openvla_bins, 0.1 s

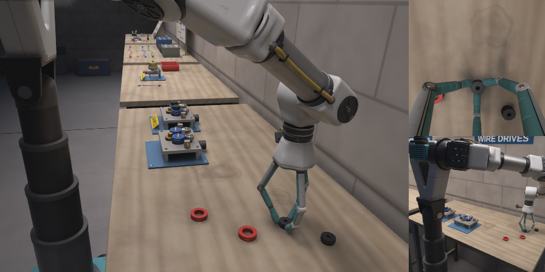R 180 189 721, -2 92 39, 94 15 -30, 23, tips 0 -16 199, 16 10 199, -17 10 199. Base. Camera 1281, 2 -92 -38

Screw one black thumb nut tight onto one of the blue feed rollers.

128 125 127 128 128 128 12 128 128 128 128 128 128 128 128 128 128 128 128
